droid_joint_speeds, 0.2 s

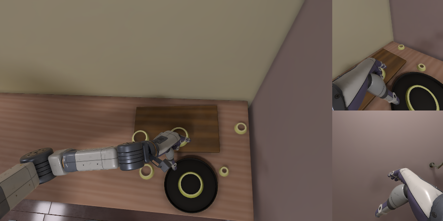R joints 33 11 -14 142 21 -79 97, 499 -62 484, 45 89 -8, 89 -44 8, 96, tips 15 -12 123, 21 106 124, 4 106 125, -13 107 122, -28 104 102. L joints -18 31 31 110 13 -69 71, 418 577 68, 41 -10 -91, -24 -97 0, 65, tips 15 8 124, 15 -101 125, 6 -44 74, -10 -40 66, -21 -39 60. Torso joints 763. Camera 499 398 858, -20 37 -91, 96 26 -11

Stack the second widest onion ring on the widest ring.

[0.01, 0.00, -0.01, 0.00, -0.01, -0.01, 0.00, 0.00, 0.000, 0.000, 0.000, 0.000, 0.000, 0.000, 0.000, 0.000, 0.000, 0.000, 0.000, 0.000, 0.000, 0.000, 0.000, -0.08, 0.03, 0.37, -0.21, 0.03, 0.00, 0.06, 0.32, 0.000, 0.000, 0.000, 0.000, 0.000, 0.000, 0.000, 0.000, 0.000, 0.000, 0.000, 0.000, 0.000, 0.000, 0.000, -0.001]
